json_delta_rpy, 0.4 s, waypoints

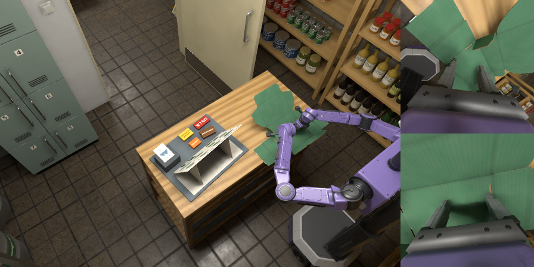R 591 -38 877, 21 0 -98, 0 -100 0, 84. L 556 163 1002, 23 -29 -93, 66 -65 37, 50. Base. Camera 43 1091 2583, 44 -30 -85, -58 -81 -2

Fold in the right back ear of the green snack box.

{"right": {"position": {"x": -0.1, "y": -0.5, "z": -9.1}, "rotation": {"roll": -0.1, "pitch": 0.3, "yaw": 0.5}}, "left": {"position": {"x": 9.4, "y": -24.9, "z": -10.9}, "rotation": {"roll": 3.4, "pitch": 7.9, "yaw": 16.0}}}
